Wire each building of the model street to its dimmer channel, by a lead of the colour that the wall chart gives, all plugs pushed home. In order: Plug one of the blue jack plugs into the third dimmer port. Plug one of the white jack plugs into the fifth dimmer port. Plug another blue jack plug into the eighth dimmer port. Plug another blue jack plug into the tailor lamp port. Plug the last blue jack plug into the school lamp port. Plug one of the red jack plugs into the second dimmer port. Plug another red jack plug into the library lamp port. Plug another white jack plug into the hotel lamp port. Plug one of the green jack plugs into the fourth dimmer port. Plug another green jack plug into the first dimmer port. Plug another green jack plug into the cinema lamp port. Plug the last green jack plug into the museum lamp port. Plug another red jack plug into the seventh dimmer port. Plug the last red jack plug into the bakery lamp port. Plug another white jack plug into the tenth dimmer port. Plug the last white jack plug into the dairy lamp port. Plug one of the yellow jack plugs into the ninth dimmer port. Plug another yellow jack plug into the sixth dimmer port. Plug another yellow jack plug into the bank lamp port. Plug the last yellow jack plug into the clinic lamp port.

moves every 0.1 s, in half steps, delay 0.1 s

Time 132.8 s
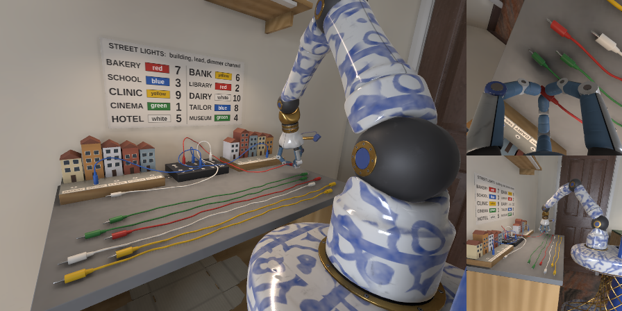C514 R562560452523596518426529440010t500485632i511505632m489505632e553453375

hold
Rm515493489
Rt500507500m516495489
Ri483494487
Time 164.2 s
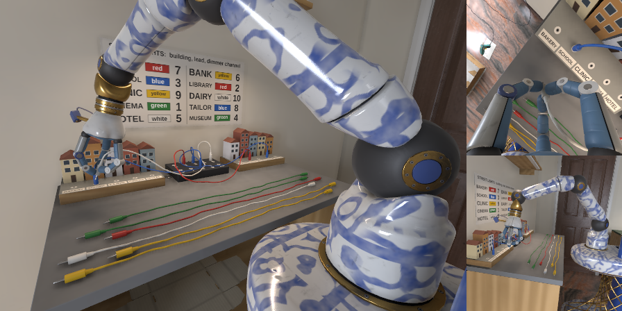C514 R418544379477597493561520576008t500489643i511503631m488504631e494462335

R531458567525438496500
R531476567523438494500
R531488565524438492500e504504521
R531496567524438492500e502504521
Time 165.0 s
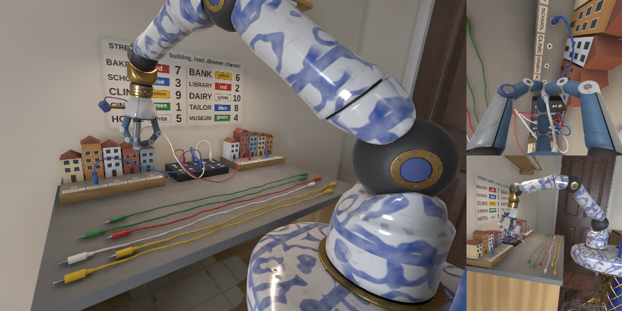C514 R432537408486599509474487596008t500489643i511503631m488504631e498461346

R522554547516450489500
R511564526512468492500
R504560509507484497500
R502542500502494498500
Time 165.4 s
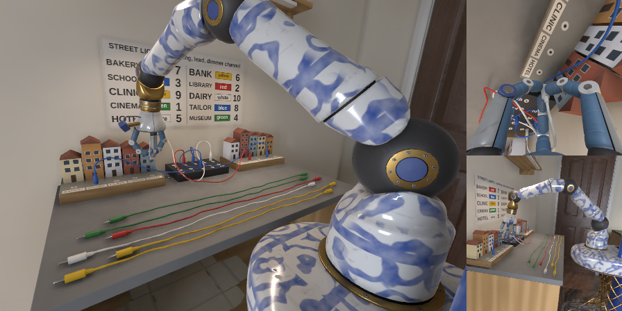C514 R435549417489598515445481581008t500489643i511503631m488504631e497465351

R500520500
R500506500500498500500
R500502500
hold
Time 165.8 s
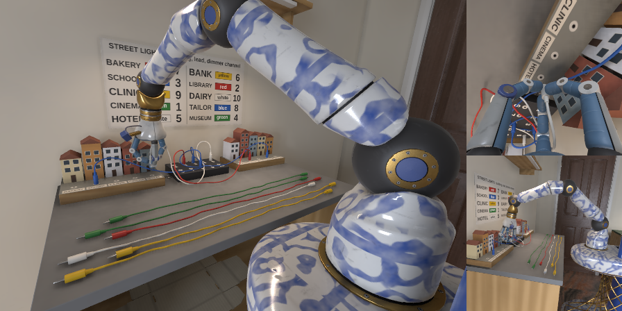C514 R436552417489598515444481580008t500489643i511503631m488504631e497466352

hold
hold
hold
hold
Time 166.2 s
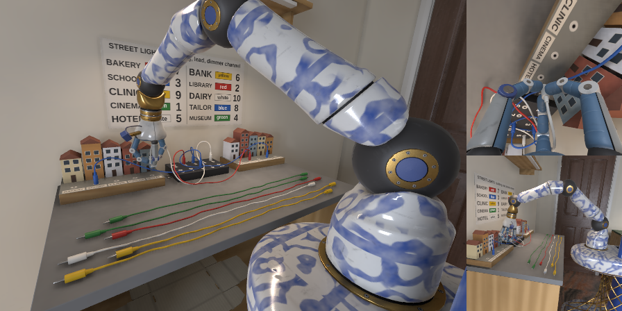C514 R436552417489598515444481580008t500489643i511503631m488504631e497466352

R499508494498502498500
R499516492494502497500
R500518498
R501514504
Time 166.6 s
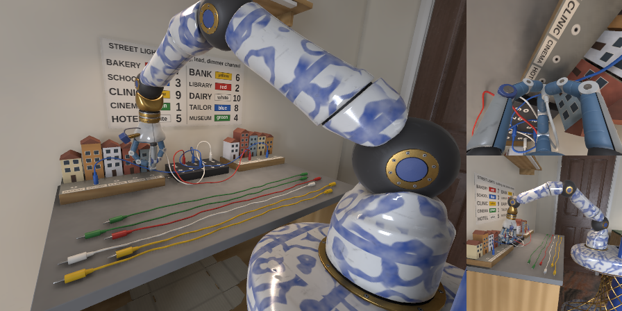C514 R435554416490599513444484581008t500489643i511503631m488504631e496467352

R501510506
R501508506
R501510504
R502510502
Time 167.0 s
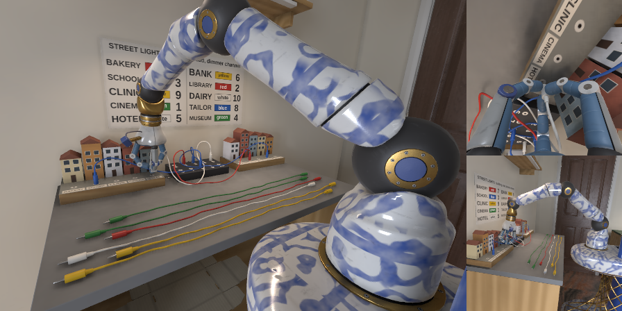C514 R436557417490599513444484581008t500489643i511503631m488504631e495469354

R502510500
R500512500
R500514500
R500512500
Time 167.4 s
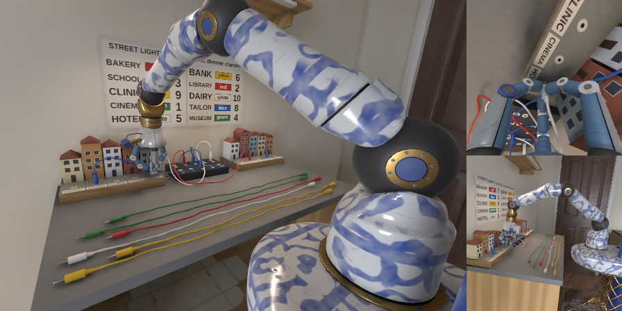C514 R436558417490599513444484581008t500489643i511503631m488504631e495469354

hold
hold
R500502500t500504498i488496491m513496491
R500498500t500501499i495499497m505499497
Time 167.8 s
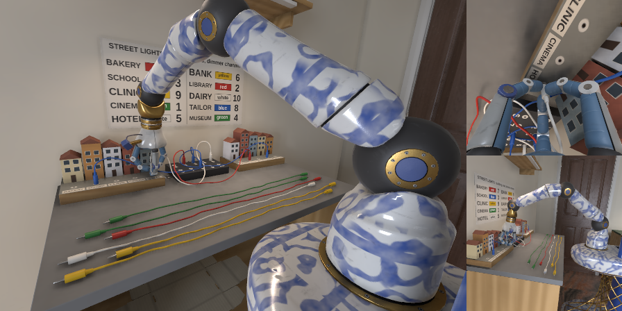C514 R436559417490599513444484581008t500489643i511503631m488504631e495469354

Rt500499500i501500500m499500500
R500496500t500499500i501501500m499501500
R500488502498500500500t500498500i502501500m498501500
R499482504494500499500t500497500i502502500m498501500
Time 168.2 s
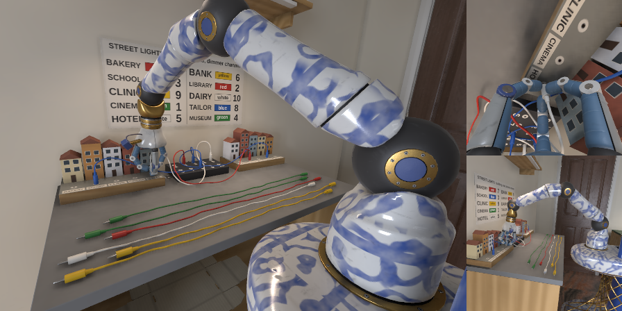C514 R436558417490599512444484581011t500487643i513504632m486505632e495469354

R501478504494500499500t500495498i504503500m495503500
R502480502494500501500t500489494i509507501m491507501
R500486500t500492493i507507501m493507501
Rt500497493i504504501m496505501
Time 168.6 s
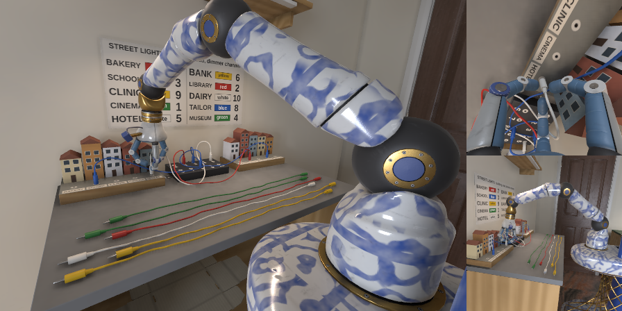C514 R436554417490599509444487582026t500479639i519508632m480509632e496469356

Ri499501500m501501500
Rt500502497i497499500m503499500
Rt500506498m502499500
R500502502498500500500i496498500m504498500
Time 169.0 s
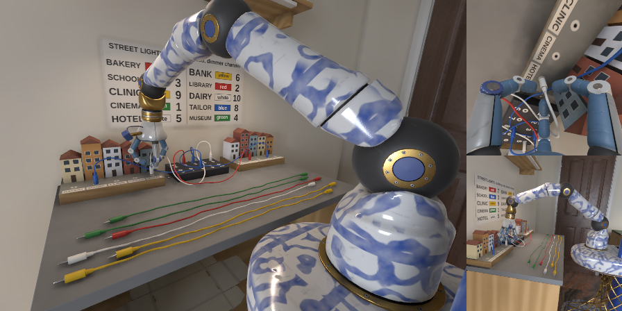C514 R436554417490599508444488582026t500480633i519510632m480511632e496469356

Rt500504500i496498500m504498500
Rt500503500i496498500m504498500
R500500500t500503500i496498500m504498500
R500502500t500503500i496498500m504498500
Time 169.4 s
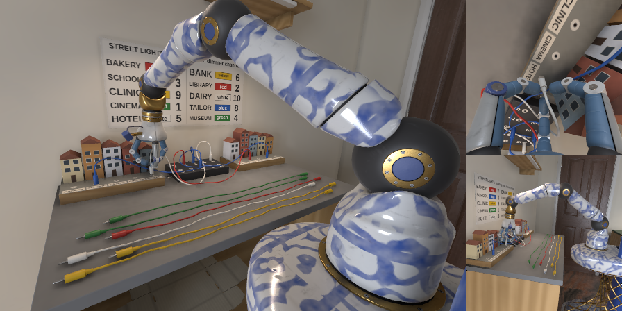C514 R436554418490599508444488582017t500485633i515508633m484509632e496470357

Rt500504500i496498500m504498500
R500502500t500504500i496498500m504498500
R500504500t500504500i496497500m504497500
R500508500t500504500i496497500m504497500
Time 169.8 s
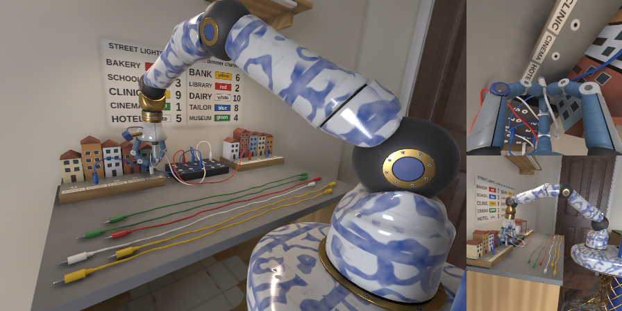C514 R435555418490599508444488582008t500490633i510506633m489507633e496470357

R500512498t500499500i499500500m504497500
R500516500i500500499m504498500
R500520502t500502499i496497497m504498497
R500524500t500503499i494496496m505498497
